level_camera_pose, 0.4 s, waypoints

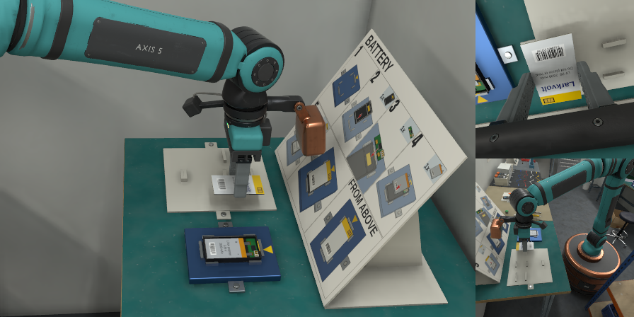R 48 661 951, -1 100 0, -13 0 99, 53. Camera 716, 4 54 84, 100 -7 0
R512665488499600500487500599053

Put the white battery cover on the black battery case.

R511666462499600500487500599051
